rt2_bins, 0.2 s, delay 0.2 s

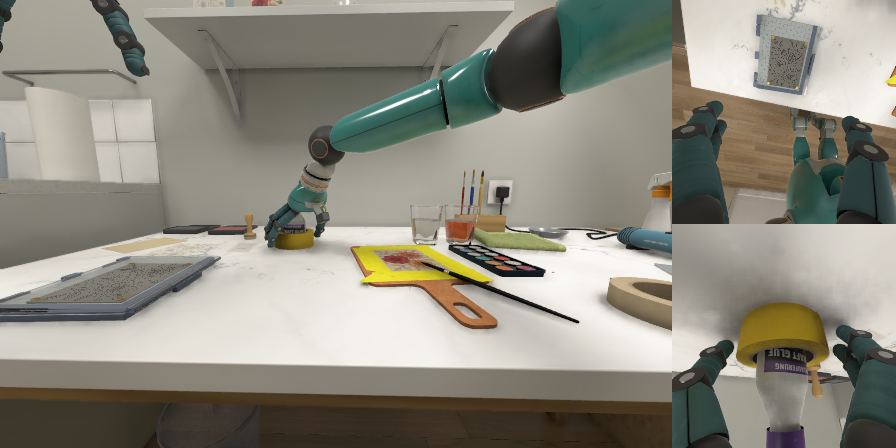R 736 10 776, 49 29 -82, -50 87 1, 113, tips 0 -66 145, 12 65 147, -12 64 147. L 470 237 1023, 0 0 -100, 0 -100 0, 126, tips 0 75 145, 12 -74 147, -12 -74 147. Camera 178 -13 885, 98 -14 -14, -14 -99 0

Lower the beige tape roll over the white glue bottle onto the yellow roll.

0 107 108 141 126 128 129 25 128 128 128 128 128 128 128 128 128 128 128 128 128 128 128 0 128 128 128 128 128 128 128 128 128
